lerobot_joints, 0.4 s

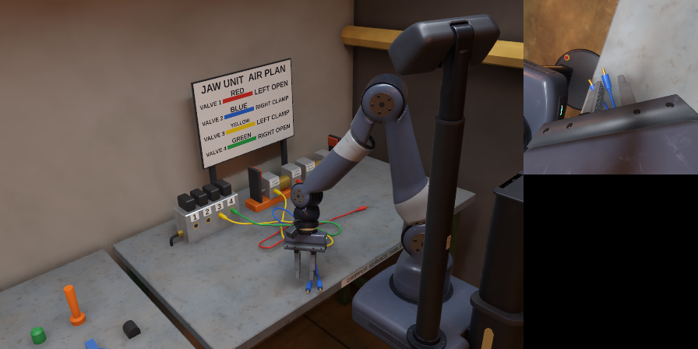R joints -31 23 116 28 46 -116, 280 219 45, -21 26 -94, 80 60 -1, 28. Torso joints 480. Base. Camera -505 933 868, 72 -54 -43, -63 -78 -7
{"j1.pos": -30.9, "j2.pos": 23.3, "j3.pos": 116.5, "j4.pos": 27.5, "j5.pos": 46.2, "j6.pos": -116.3, "grip.pos": 25, "t1.pos": 480.0, "forward.pos": 0.0, "left.pos": 0.0, "turn_left.pos": 0.0}

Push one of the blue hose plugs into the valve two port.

{"j1.pos": -30.6, "j2.pos": 23.4, "j3.pos": 117.2, "j4.pos": 27.7, "j5.pos": 45.6, "j6.pos": -116.9, "grip.pos": 17, "t1.pos": 480.0, "forward.pos": -0.1, "left.pos": 0.1, "turn_left.pos": 0.0}
